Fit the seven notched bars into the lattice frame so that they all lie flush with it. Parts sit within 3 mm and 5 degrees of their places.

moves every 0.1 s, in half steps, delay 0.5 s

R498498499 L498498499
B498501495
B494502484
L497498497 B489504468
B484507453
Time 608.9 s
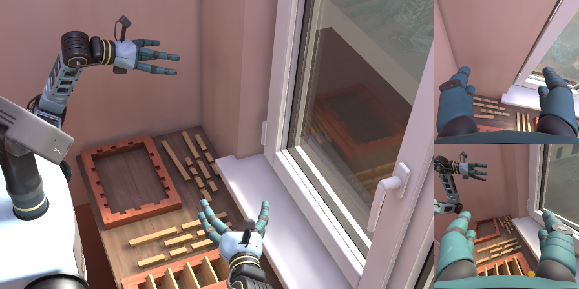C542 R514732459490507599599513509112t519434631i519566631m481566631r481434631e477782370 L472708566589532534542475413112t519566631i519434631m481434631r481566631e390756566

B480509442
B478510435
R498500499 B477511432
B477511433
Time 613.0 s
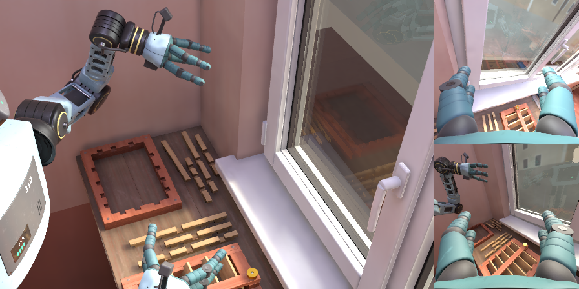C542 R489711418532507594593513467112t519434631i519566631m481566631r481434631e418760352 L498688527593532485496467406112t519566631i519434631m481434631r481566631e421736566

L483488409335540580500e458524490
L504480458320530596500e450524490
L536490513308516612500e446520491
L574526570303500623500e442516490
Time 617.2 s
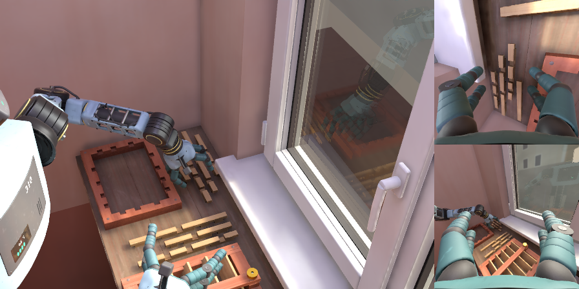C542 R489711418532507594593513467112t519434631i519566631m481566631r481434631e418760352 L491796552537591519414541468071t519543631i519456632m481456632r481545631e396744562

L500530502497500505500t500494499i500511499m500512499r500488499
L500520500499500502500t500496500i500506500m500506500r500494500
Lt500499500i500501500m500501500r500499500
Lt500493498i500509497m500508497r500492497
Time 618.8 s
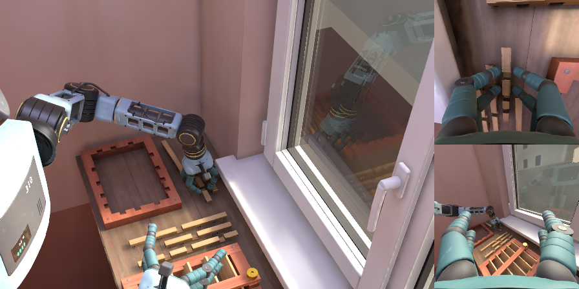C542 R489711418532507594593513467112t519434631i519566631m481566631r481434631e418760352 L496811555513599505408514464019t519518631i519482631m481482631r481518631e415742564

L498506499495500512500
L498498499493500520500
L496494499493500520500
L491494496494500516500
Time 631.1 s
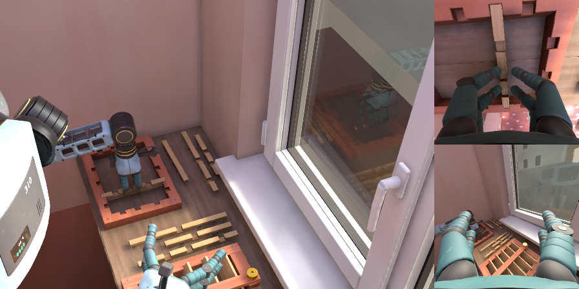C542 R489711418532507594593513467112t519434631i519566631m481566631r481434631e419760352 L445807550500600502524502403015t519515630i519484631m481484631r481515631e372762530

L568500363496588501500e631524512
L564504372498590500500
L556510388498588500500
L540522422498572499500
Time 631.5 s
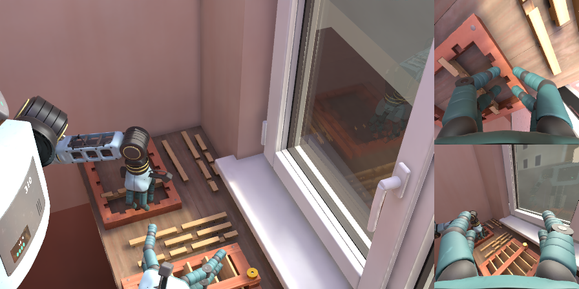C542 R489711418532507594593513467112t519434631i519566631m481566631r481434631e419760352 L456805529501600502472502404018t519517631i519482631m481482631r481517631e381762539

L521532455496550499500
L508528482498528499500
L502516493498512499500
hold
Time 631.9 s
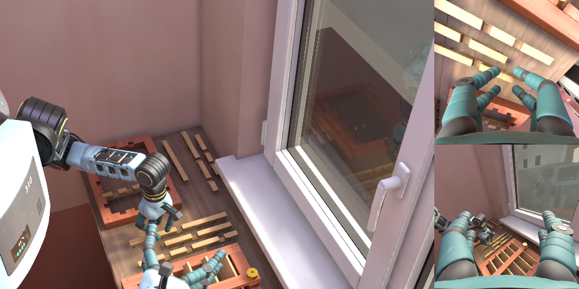C542 R489711418532507594593513467112t519434631i519566631m481566631r481434631e418760352 L469805505500600501427501432019t519518631i519482631m481482631r481518631e404766542

L500502500
hold
hold
hold
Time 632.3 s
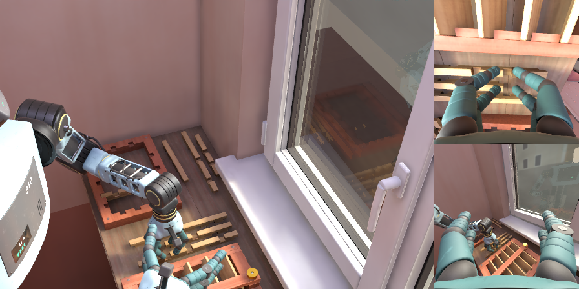C542 R489711418532507594593513467112t519434631i519566631m481566631r481434631e418760352 L474810495500600501408500461019t519518631i519482631m481482631r481518631e414767541

hold
L498510500t500502500i500499500m500499500r500502500
L499520502
L499526502i500499500
L498526500
L498522500
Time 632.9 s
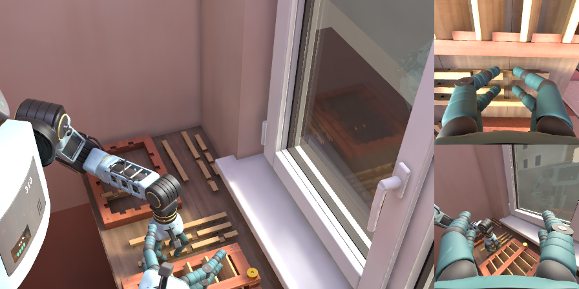C542 R489711418532507594593513467112t519434631i519566631m481566631r481434631e418760352 L474810495500600500407500463019t519518631i519482631m481482631r481518631e414767541

L498518500
L497510505
L496504507500500500500
L491500515
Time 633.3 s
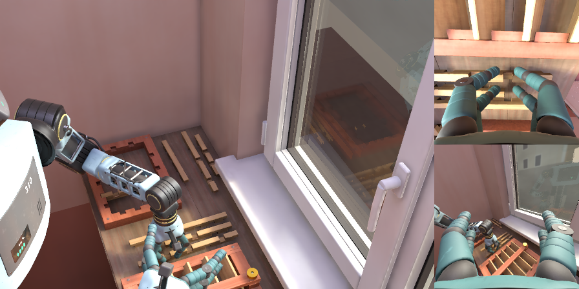C542 R489711418532507594593513467112t519434631i519566631m481566631r481434631e418760352 L474813495500600500407500462022t519519631i519481631m481481631r481519631e413767541

L490498519
L490498519
L494498516
L496492507
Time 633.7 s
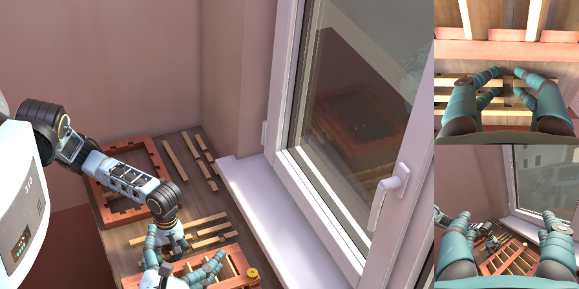C542 R489711418532507594593513467112t519434631i519566631m481566631r481434631e418760352 L474817495500600500407500463022t519520631i519481631m481481631r481519631e412767540

L498484500
L500474498500492500500
L500470498500478500500
L500472498500446500500
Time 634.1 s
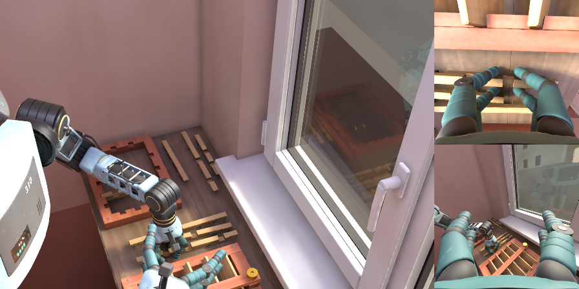C542 R489711418532507594593513467112t519434631i519566631m481566631r481434631e418760352 L473817498500600500407500462022t519520631i519481631m481481631r481519631e411766542

L498478499500414500500
L498486499500388500500
L498492500500376502500
L498500500500372502500
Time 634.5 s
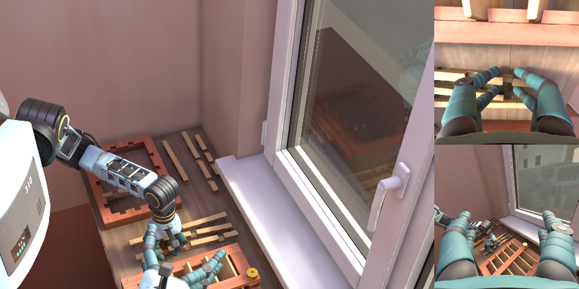C542 R489711418532507594593513467112t519434631i519566631m481566631r481434631e418760352 L473815499500600500408500462022t519520631i519481631m481481631r481520631e410766543

L496504501502374501500
L496508501502388500500e478522429
L496510501502406500500e483514440
L498512500502436500500e488508460
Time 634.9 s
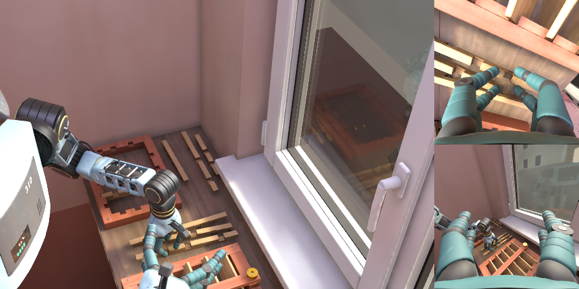C542 R489711418532507594593513467112t519434631i519566631m481566631r481434631e418760352 L473810499500600499433500425022t519520631i519481631m481481631r481520631e408770537

L498516500502464500500
L498518500
L498518500500496500500
L498516500
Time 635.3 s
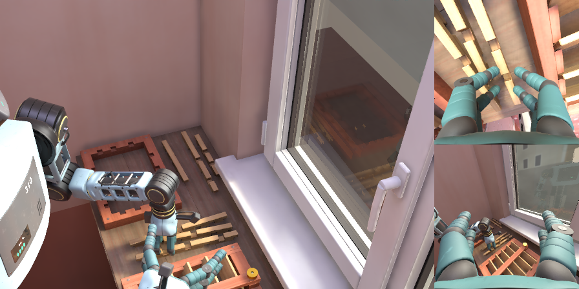C542 R489711418532507594593513467112t519434631i519566631m481566631r481434631e418760352 L473811499500600499503499400022t519520631i519481631m481481631r481520631e403775523

hold
L498506500
L498502500
hold
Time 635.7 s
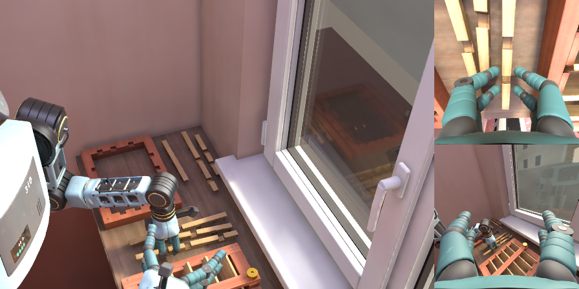C542 R489711418532507594593513467112t519434631i519566631m481566631r481434631e418760352 L473813499500600500531500405022t519520631i519481631m481481631r481520631e401776517

hold
L498500500500504500500t500495500i500505500m500505500r500496500
L498500500500506500500
Lt500495500i500505500m500505500r500496500
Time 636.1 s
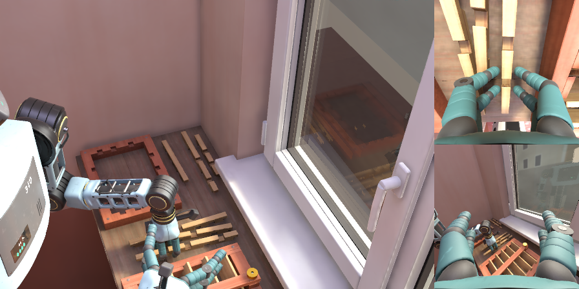C542 R489711418532507594593513467112t519434631i519566631m481566631r481434631e418760352 L473816499500600500532500405022t519520631i519481631m481481631r481520631e400776517

Lt500495500i500505500m500505500r500496500
Lt500501500i500501500m500501500r500496500
Lt500495498i500509497m500508497r500492498
L500498500t500482491i500528485m500527486r500475487
L498492500t500472484i500540471m500540472r500462473
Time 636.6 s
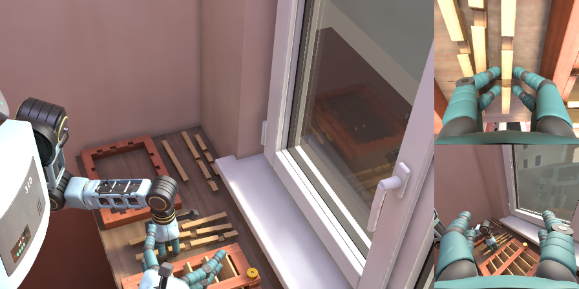C542 R489711418532507594593513467112t519434631i519566631m481566631r481434631e418760352 L473816499500600500530500405016t519516631i519484631m481484631r481517631e400776518

L493472504500504500500t500470481i500542466m500542467r500459468
L485450514500510500500i500543465m500542466r500459468
L472436542500528500500r500459468
L460436576500548500500t500471482m500543465
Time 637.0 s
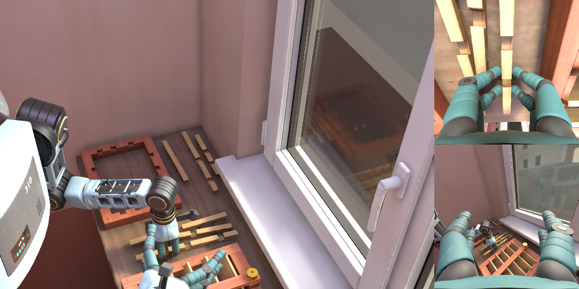C542 R489711418532507594593513467112t519434631i519566631m481566631r481434631e418760352 L472816499500600500529500404013t519515631i519486632m481486631r481515631e400776518

L454452611502562500500e459452614
L452470632502566500500e448416652
L450486641502566501500e437388655
L447492640500564502500e426388614
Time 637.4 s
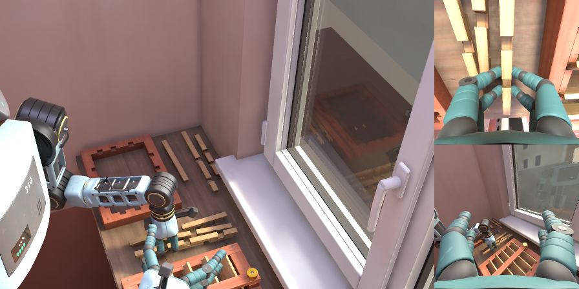C542 R489711418532507594593513467112t519434631i519566631m481566631r481434631e418760352 L472812500500600500527500404009t519512630i519488631m481488631r481513630e400776519

L439494633500562500500e417406561
L430496630502560500500e409430515
L419496626504560499500e405446485
L410498622504560499500e412472455
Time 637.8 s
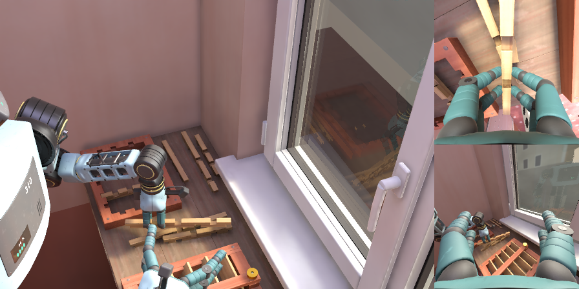C542 R489711418532507594593513467112t519434631i519566631m481566631r481434631e418760352 L464803516500600501495501400009t519512630i519488631m481488631r481513630e393768536

L400500619504560501500e422496429
L393502612504562501500e437514417
L392504600504564501500e452518419
L396508587502564501500e468518432
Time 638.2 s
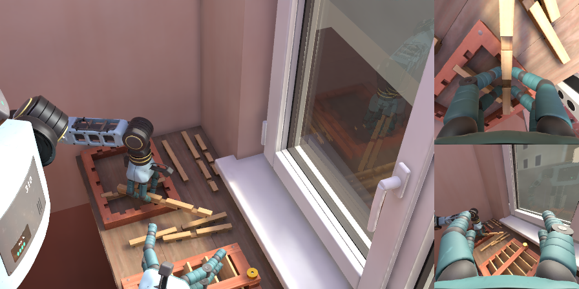C542 R489711418532507594593513467112t519434631i519566631m481566631r481434631e418760352 L454802540500600500458500409009t519512630i519488631m481488631r481513630e379751550

L421516562502554501500e485518450
L448522538502542501500e497520464
L473524517502526501500e506522474
L489522505500512502500e510520481
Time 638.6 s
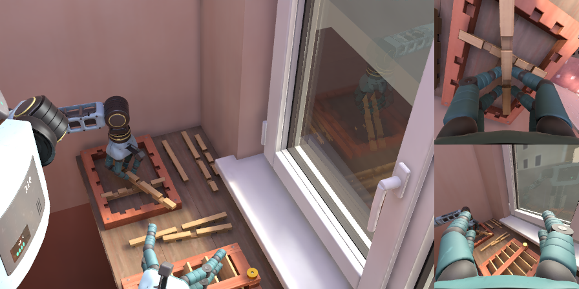C542 R489711418532507594593513467112t519434631i519566631m481566631r481434631e418760352 L439802562501600501428502431009t519512630i519488631m481488631r481513630e364748540

L498516499e510514489
L498510499e505508495
hold
hold
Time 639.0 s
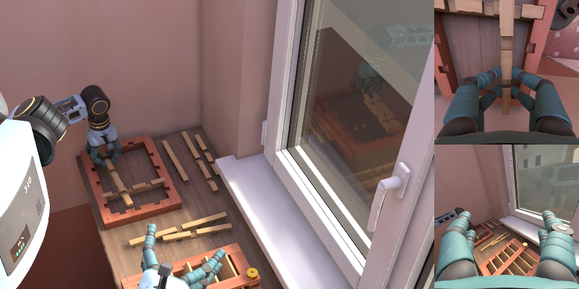C542 R489711418532507594593513467112t519434631i519566631m481566631r481434631e419760352 L424804574502600501409502459009t519512630i519488631m481488631r481513630e360751530

L500500498
hold
hold
Lt500471483i500543464m500543464r500459467
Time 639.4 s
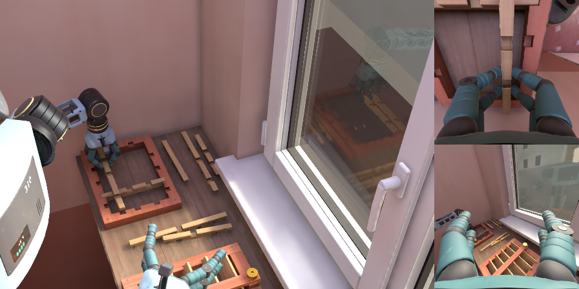C542 R489711418532507594593513467112t519434631i519566631m481566631r481434631e418760352 L423807575501600502407502464009t519512630i519488631m481488631r481513630e361754528

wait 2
L500502498
L501506498498502499500
L501508498
L502510500
L500512500
L498512500
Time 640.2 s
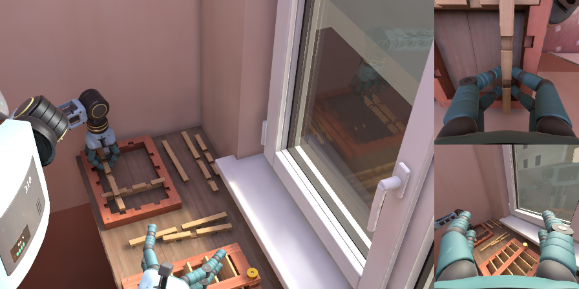C542 R489711418532507594593513467112t519434631i519566631m481566631r481434631e419760352 L423807575501600502407502464009t519512630i519488631m481488631r481513630e362754528

L498512499
L498512499
L498512499
L498512499
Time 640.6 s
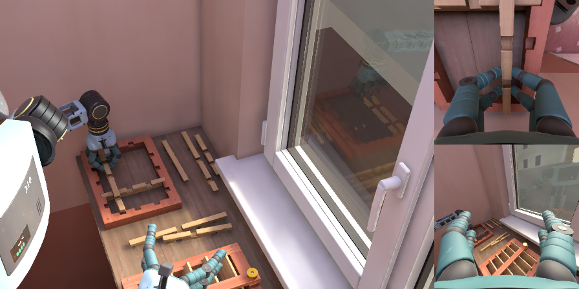C542 R489711418532507594593513467112t519434631i519566631m481566631r481434631e419760352 L424809575502600501406502465009t519512630i519488631m481488631r481513630e362754528

L498512499
L500512498
L500508498
hold
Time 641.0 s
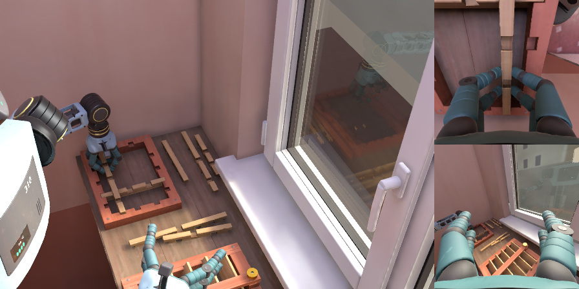C542 R489711418532507594593513467112t519434631i519566631m481566631r481434631e419760352 L423812575502600501406502465009t519512630i519488631m481488631r481513630e362755528

hold
L500502498t500478489i500536476m500535476r500466478
L498498499500500500500t500492497i500514494m500514494r500487494
L498496499t500501500i500499500m500499500r500501500
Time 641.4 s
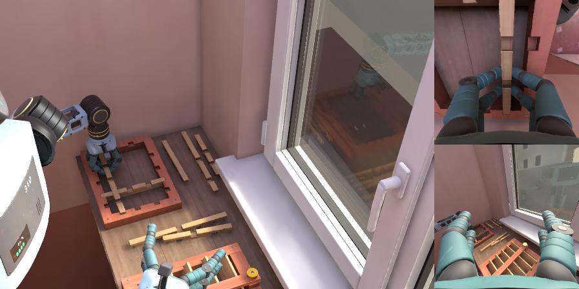C542 R489711418532507594593513467112t519434631i519566631m481566631r481434631e419760352 L423813575502600500406502465008t519512630i519488631m481488631r481513630e362755527

L498494499t500502500i500498500m500498500r500502500
L498492499
L500490500
hold
L500496500500500502500
L498498500499500502500
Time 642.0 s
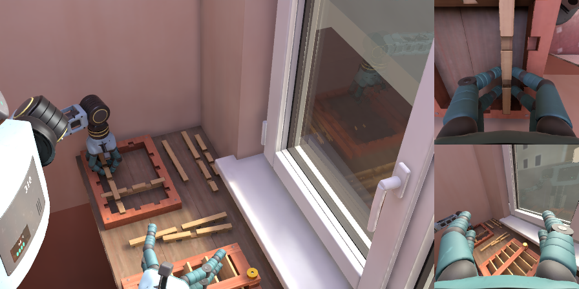C542 R489711418532507594593513467112t519434631i519566631m481566631r481434631e419760352 L423813575502600500406502465013t519514630i519486631m481486631r481515630e362755527

L498498499499498502500
Lt500499500
hold
hold
